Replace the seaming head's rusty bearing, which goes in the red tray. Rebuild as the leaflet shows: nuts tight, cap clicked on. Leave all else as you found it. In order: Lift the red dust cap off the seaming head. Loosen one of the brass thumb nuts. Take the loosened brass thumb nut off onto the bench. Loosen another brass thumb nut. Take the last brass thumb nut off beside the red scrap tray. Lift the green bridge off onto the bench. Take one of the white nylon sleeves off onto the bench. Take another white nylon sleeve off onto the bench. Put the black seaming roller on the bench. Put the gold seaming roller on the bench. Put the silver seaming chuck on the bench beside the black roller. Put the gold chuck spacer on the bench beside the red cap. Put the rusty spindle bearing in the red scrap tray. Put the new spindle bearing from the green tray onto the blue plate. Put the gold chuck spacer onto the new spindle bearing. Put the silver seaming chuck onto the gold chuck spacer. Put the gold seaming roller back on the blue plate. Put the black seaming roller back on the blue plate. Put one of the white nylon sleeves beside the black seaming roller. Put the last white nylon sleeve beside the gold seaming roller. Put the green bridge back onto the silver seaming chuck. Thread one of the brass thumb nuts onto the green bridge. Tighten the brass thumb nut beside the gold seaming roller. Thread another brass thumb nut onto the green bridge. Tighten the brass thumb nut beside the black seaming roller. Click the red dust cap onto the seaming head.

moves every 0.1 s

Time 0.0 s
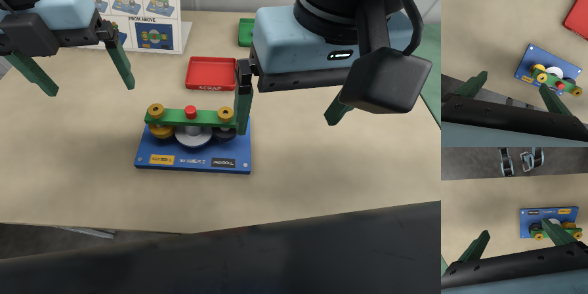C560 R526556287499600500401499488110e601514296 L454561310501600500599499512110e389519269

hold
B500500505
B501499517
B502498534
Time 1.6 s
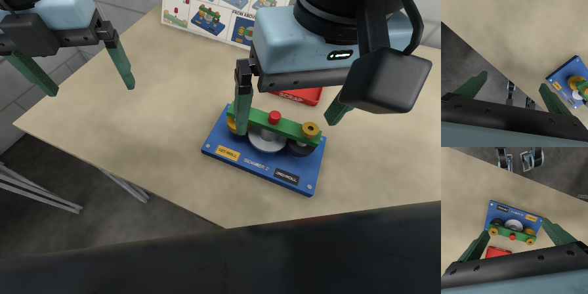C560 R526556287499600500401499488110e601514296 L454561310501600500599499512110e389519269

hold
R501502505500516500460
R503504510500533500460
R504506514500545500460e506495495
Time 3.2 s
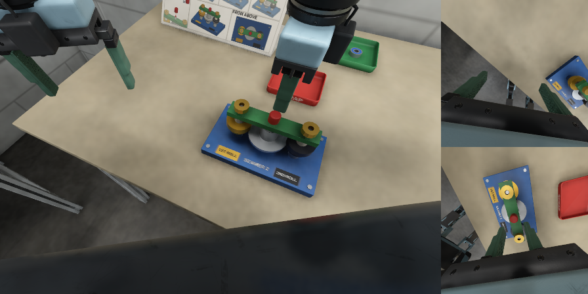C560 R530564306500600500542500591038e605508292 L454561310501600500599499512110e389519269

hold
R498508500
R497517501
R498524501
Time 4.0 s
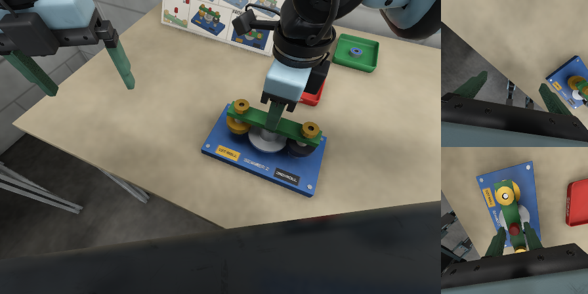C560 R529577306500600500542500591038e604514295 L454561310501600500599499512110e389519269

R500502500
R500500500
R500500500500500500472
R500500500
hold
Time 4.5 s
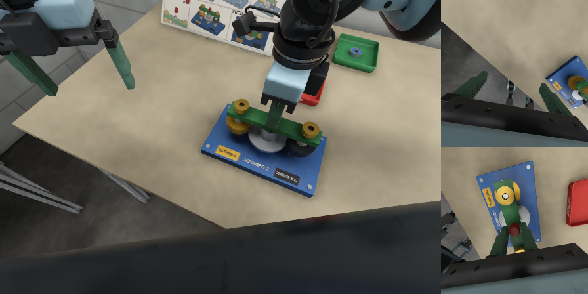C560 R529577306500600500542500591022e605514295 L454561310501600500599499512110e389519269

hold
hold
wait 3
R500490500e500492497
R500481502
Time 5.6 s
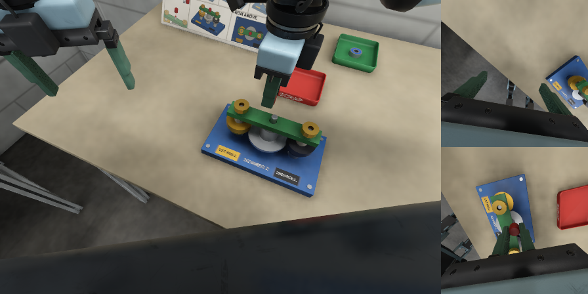C560 R526573316500600499542501591021e600513296 L454561310501600500599499512110e389519269

R485530542e476516515
R486533542e475517514
R486535541e474519513
R487537538e474522512
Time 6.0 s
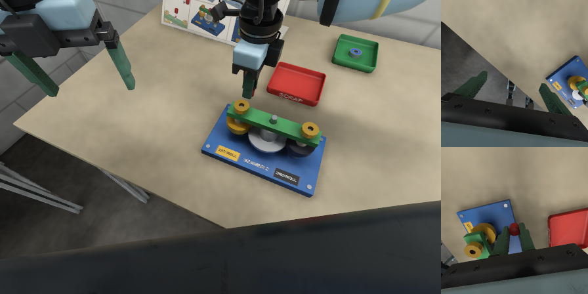C560 R520587334500600499542501591021e589521303 L454561310501600500599499512110e389519269

R488537532
R491535524
R495525514
R499514505
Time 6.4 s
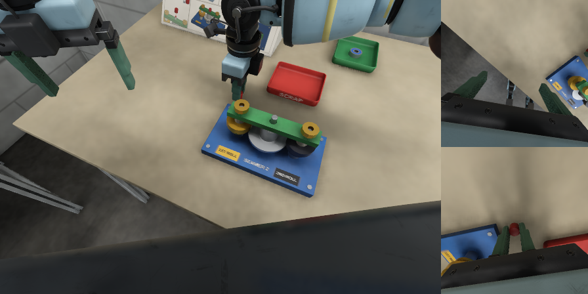C560 R516600344500600499542501591021e580530306 L454561310501600500599499512110e389519269

R500508500
R500505499501500500515
R500503500
hold
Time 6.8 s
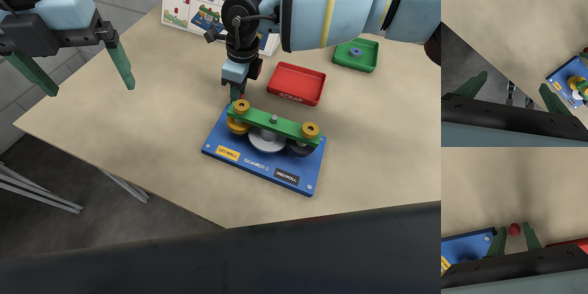C560 R516603345500600500542500591036e580531306 L454561310501600500599499512110e389519269

hold
hold
hold
R500488500
R500475498500503500510
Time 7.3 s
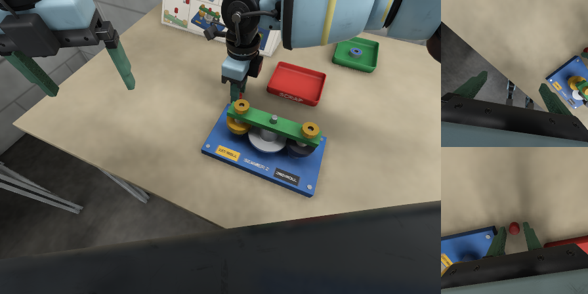C560 R516599345500600500543500590036e581531306 L454561310501600500599499512110e389519269

R500466492500517500500
R499465485500533500500
R499467481500542500500
R499473479500546500500e507475492
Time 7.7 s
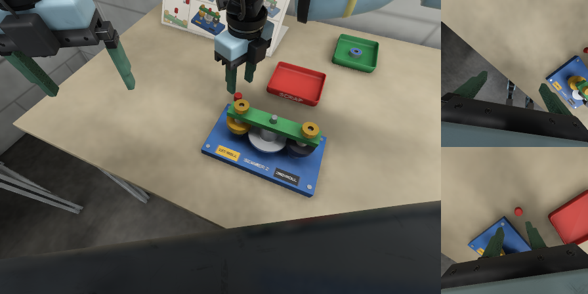C560 R516585338500600500581500559046e583522304 L454561310501600500599499512110e389519269

R499478478500549500500e505476492
R499480478500550500500e504478492
R499482478500549500500e503479492
R499483479500549500500
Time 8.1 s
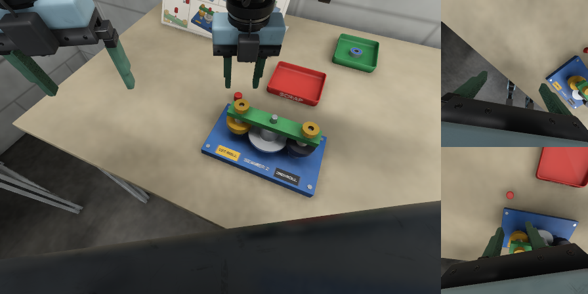C560 R515576328500600500599500488046e585511301 L454561310501600500599499512110e389519269

R499485479500549500500
R499487478500548500500
R499489478500548500500e500478489
R499492479500548500500e500481490
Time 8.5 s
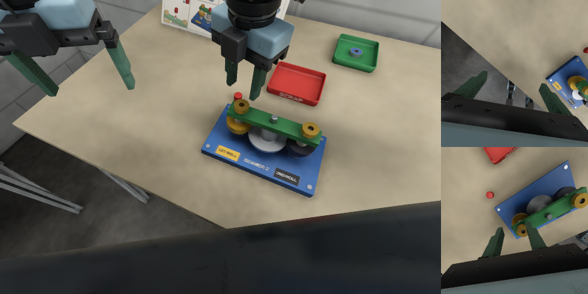C560 R515571319500600500566500425046e586503296 L454561310501600500599499512110e389519269

R499500482500542500500e502495497
R499508486500533500500e502502501
R500515492500519500500
R500518497
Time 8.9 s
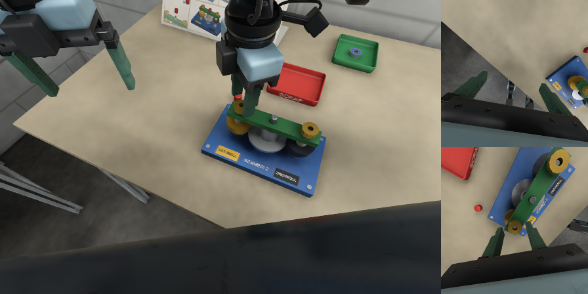C560 R515576313500600500532500405046e587502296 L454561310501600500599499512110e389519269

R499513499
R500505500
hold
hold
R500500500500500500490
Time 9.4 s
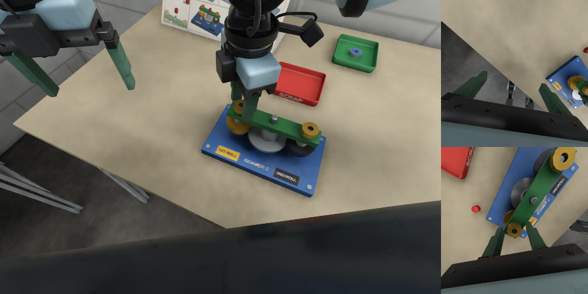C560 R514578313500600500532500405046e586503297 L454561310501600500599499512110e389519269

R500500500500500500472
hold
R500500500500496500500
R500500500500477500500
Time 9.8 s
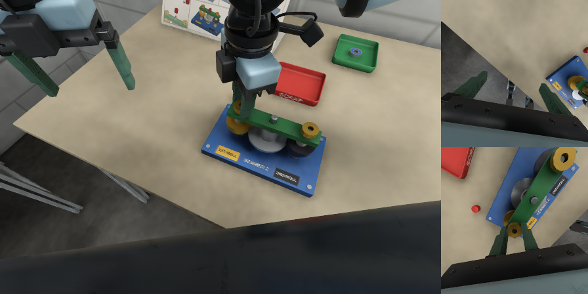C560 R514578313500600500534500406028e587503297 L454561310501600500599499512110e389519269

R500500499499456500500
R500500499499446500500
R500500499499444500500e503511504
R500500499499444500500
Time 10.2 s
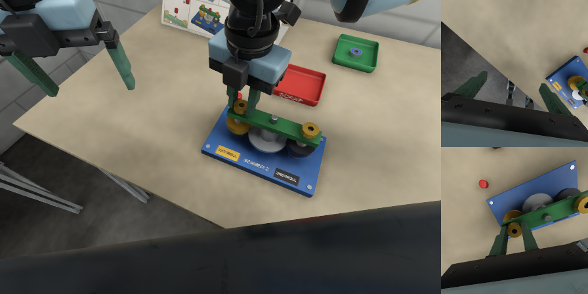C560 R514578313500600500588501453028e588508298 L454561310501600500599499512110e389519269

R500500499499445499500
R500500499499444499500
R500500499499445499500e501508503
R500500499499445499500
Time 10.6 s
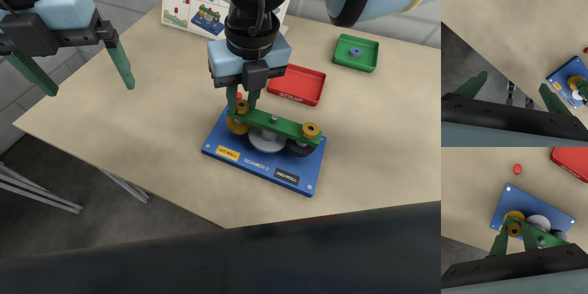C560 R514577313500600501594500534028e589513300 L454561310501600500599499512110e389519269

R500500499499444499500
R500500499499444499500
R500500499499445500500e502508502
R500500499499444500500
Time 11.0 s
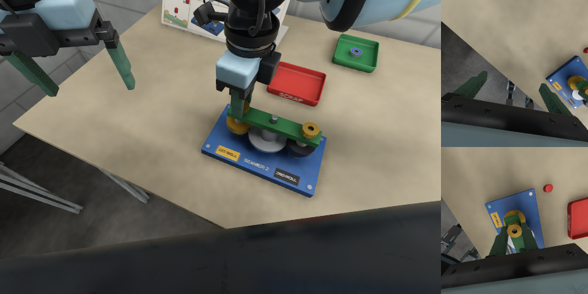C560 R514577313500600501538500592028e590517301 L454561310501600500599499512110e389519269

R500500499499444499500
R500500499499445500500
R500500499499445500500e499507502
R500500499499444500500
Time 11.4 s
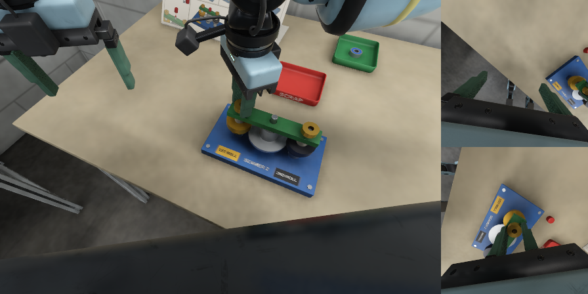C560 R514577313500600501457499590028e590521302 L454561310501600500599499512110e389519269

R500500499499445499500
R500500499499445499500e499507502
R500500499498444499500
R500500499498445499500
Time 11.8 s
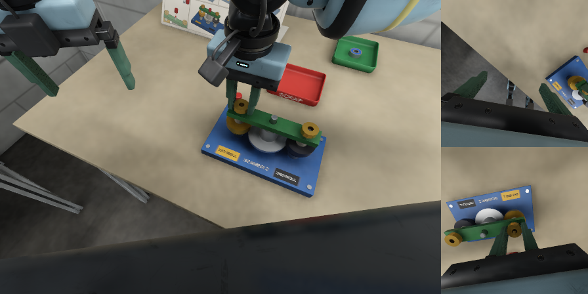C560 R514577313499600501404499528028e591525303 L454561310501600500599499512110e389519269

R500500499499445499500e499504501
R500500499499444499500
R500500499499445499500
R500500499499445499500
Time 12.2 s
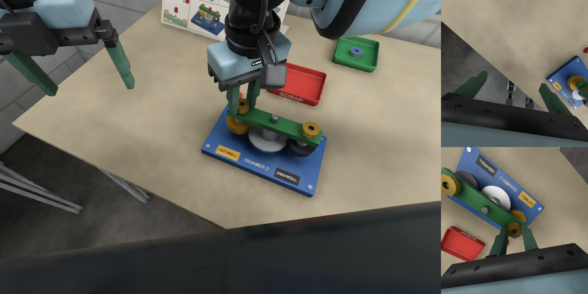C560 R515577313500600501415500448028e591527304 L454561310501600500599499512110e389519269

R499500499499448500512e499504501
R499500499499468500500
R500500500500493499500
R500501500500522499500
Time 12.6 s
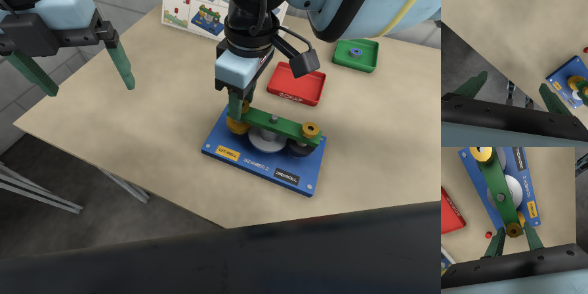C560 R514577313500600500448500414040e590528304 L454561310501600500599499512110e389519269

R500500500500544500500
R500500500501554500500e500494499
R501500500501556500500
R500500500501555500500e501491498
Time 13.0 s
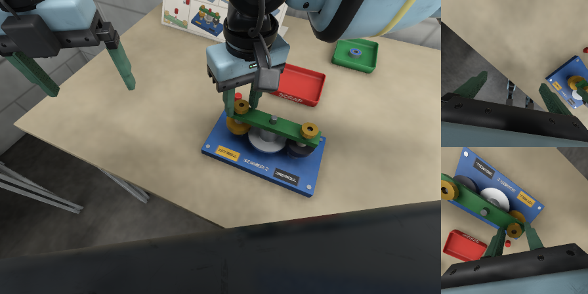C560 R514578313500600500404500472040e590527304 L454561310501600500599499512110e389519269

R500500500500555500500
R500499500500555500500
R500499501501556500500
R500500500501556500500e500491498
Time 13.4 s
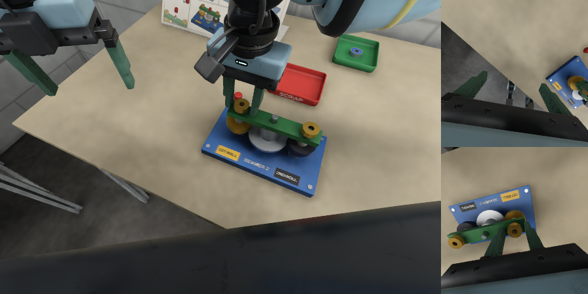C560 R515577313500600500415500553040e590523303 L454560310501600500599499512110e389519269

R500500500500555500500
R500500500500555500500
R500500500501555500500e500492498
R500500500501555500500
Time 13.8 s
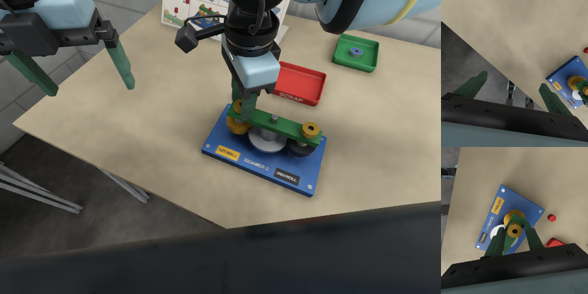C560 R514577313500600500481500598040e590520302 L454561310501600500599499512110e389519269

R500500500501555500500e500489497
R500500500501555500500
R500500500501555500500
R500500500500556500500e499490497
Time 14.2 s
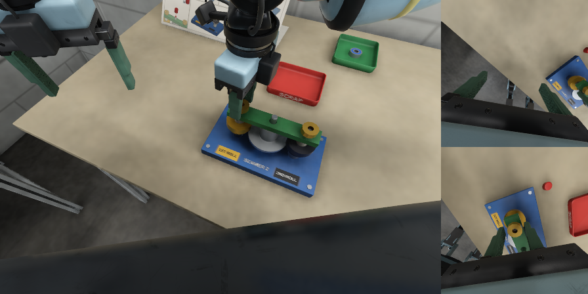C560 R514577313500600500560500580040e590516301 L454561310501600500599499512110e389519269

R500500500500555500500
R500499500501555500500
R501500500501556500500
R500500500501555500500e497488496
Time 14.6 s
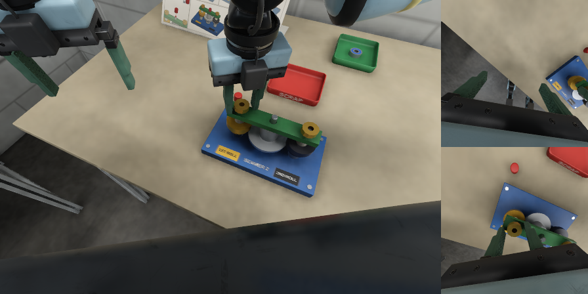C560 R515577313500600500600500508040e589512300 L454561310501600500599499512110e389519269

R500500500501554500500
R500499500501555500500
R500500500500555500500e497487495
R500500501500556500500
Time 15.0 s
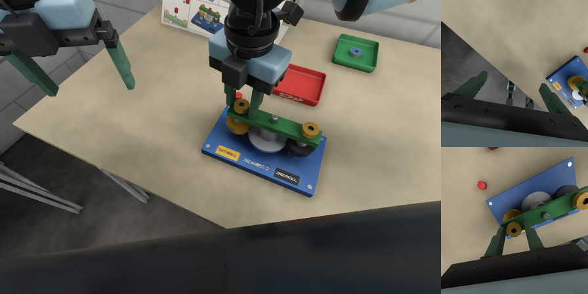C560 R514577313500600500574500432040e588507298 L454561310501600500599499512110e389519269

R500499501501552500478
R500500500501532500500
R500500499500512500500
hold
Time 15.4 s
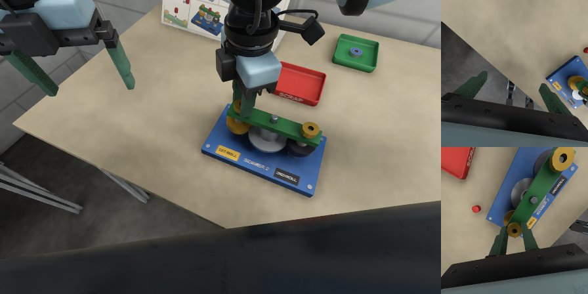C560 R514577313500600500531500405028e587503297 L454561310501600500599499512110e389519269

hold
hold
R500500500499476500500
R500500499499453500500e504510504
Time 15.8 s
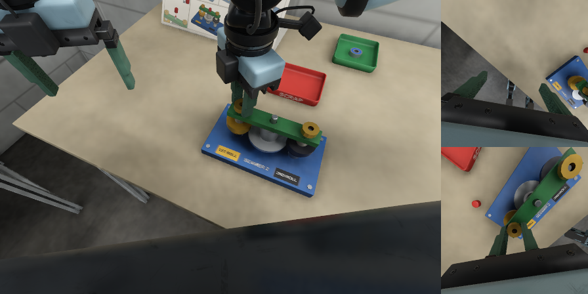C560 R514577313500600500553500415028e587504297 L454561310501600500599499512110e389519269

R500500499499445500500
R500500499499444500500
R500500499499445500500e503511504
R500500499499445500500
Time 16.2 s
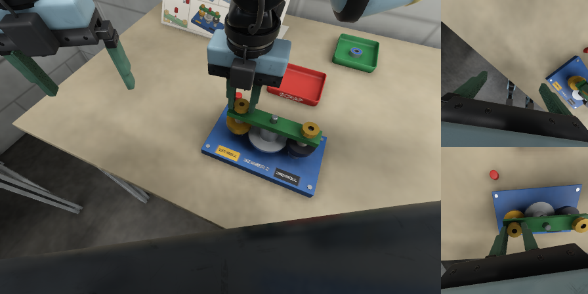C560 R514577313499600501598501482028e589509299 L454561310501600500599499512110e389519269

R500501499499445499500
R500501499499444499500
R500501499499445499500e500508503
R500501499499445499500
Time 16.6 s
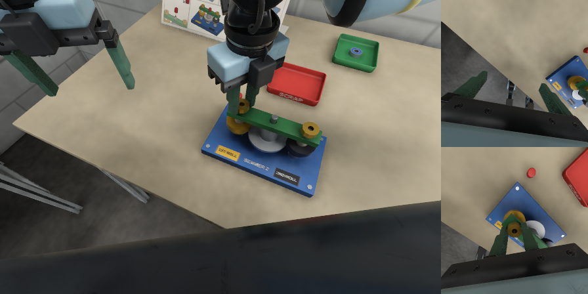C560 R514577313500600500579500561028e590514300 L454561310501600500599499512110e389519269

R500501499499444500500
R500501499499444500500
R500501499499444500500e502508502
R500501499499445500500
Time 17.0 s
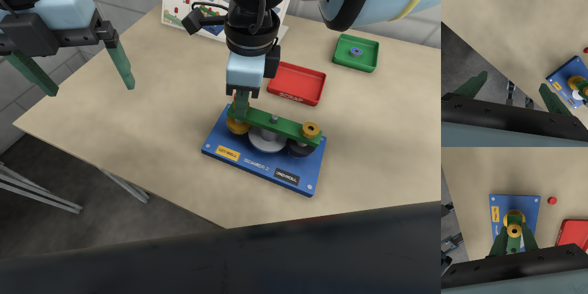C560 R514577313500600501507499600028e590518302 L454561310501600500599499512110e389519269

R500501499499445500500
R500501499499445500500
R500501499499445499500e500507502
R500501499499445499500
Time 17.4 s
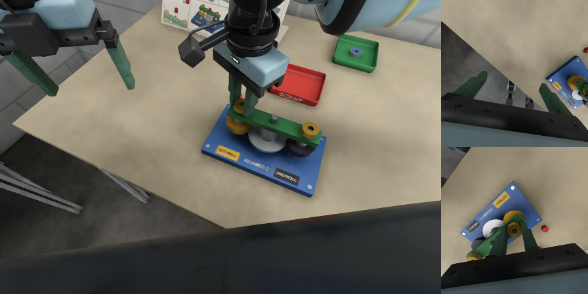C560 R514577313500600501431499572028e590522303 L454561310501600500599499512110e389519269

R500501499498445499500
R500501499498444499500e499508502
R500501499499444500500
R500501499499445500500e500505501
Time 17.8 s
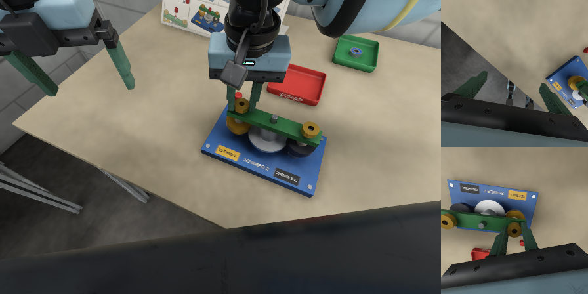C560 R515577313499600501400499497028e591525303 L454561310501600500599499512110e389519269

R500501499499445499500
R500501499499444500500
R500501499499444500500
R499501499499448500512e497505501
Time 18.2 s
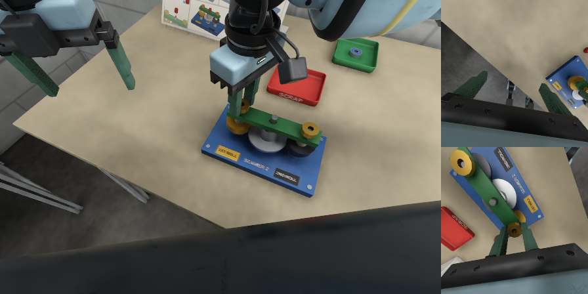C560 R515577313500600500435500424030e591528304 L454561310501600500599499512110e389519269

R499501499499468500500
R500500500500493500500
R500500500500522500500
R500500500500544500500
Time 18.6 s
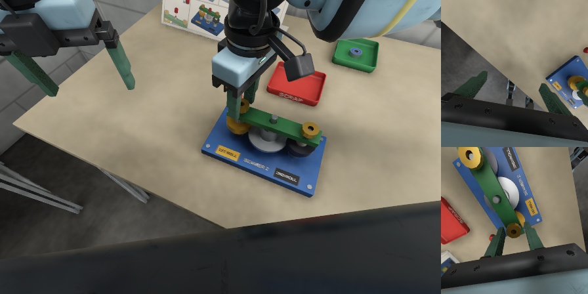C560 R514577313500600500431500428040e590529304 L454561310501600500599499512110e389519269

R500500500501554500500e499493499
R500499500501555499500
R500500500500556500500e500490498
R500501500500555500500
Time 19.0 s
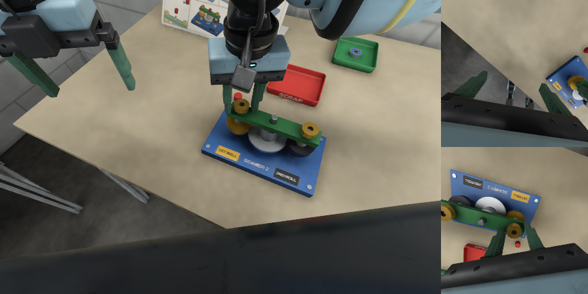C560 R514577313500600500400500503040e590525303 L454561310501600500599499512110e389519269

R501499501501555500500
R500499500501555500500
R500500500500555500500e500491498
R500500500500555500500
